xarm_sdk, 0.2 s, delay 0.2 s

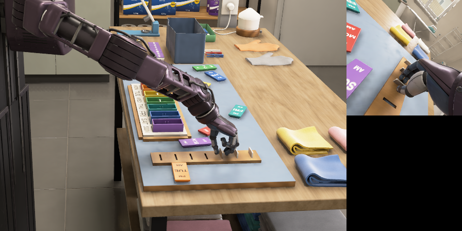R 573 -119 47, 0 0 -100, 97 26 0, 14, tips 12 26 105, 20 52 105, 5 52 105, -8 33 56, -18 33 50. Base. Camera 558 -1537 773, -8 91 -41, 99 11 5
arm.set_servo_cartesian([572.6, -118.6, 46.8, -179.8, 0.0, 105.0])
arm.set_gripper_position(143)
arm.move_thumb(12.1, 26.1, 104.8)
arm.move_index(19.7, 52.5, 105.4)
arm.move_middle(4.9, 52.1, 105.2)
arm.move_ring(-8.1, 33.4, 55.9)
arm.move_little(-17.9, 32.8, 50.3)
base.move(0.0, 0.0, 0.0)

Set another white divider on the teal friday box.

arm.set_servo_cartesian([572.9, -118.0, 45.8, -179.8, 0.1, 105.0])
arm.set_gripper_position(29)
arm.move_thumb(13.1, 32.1, 104.8)
arm.move_index(19.7, 47.5, 105.4)
arm.move_middle(4.9, 47.0, 105.1)
arm.move_ring(-8.2, 33.3, 55.9)
arm.move_little(-17.3, 32.6, 49.8)
base.move(-0.1, 0.1, 0.0)
